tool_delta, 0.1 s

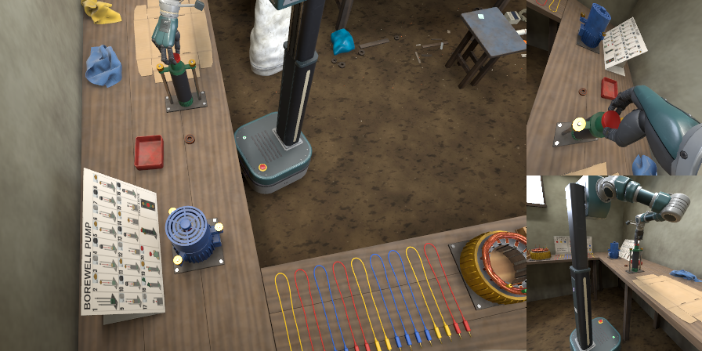R -288 972 927, 0 100 0, -30 0 -95, 31, tips 16 22 124, 24 67 125, 5 69 125, -10 43 56, -22 42 51. Base. Camera 2036, 2 90 43, 100 -3 0

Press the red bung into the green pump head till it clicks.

R500497515501500500485t505547479i497476491m500477490r500500500l500500500 B500500500
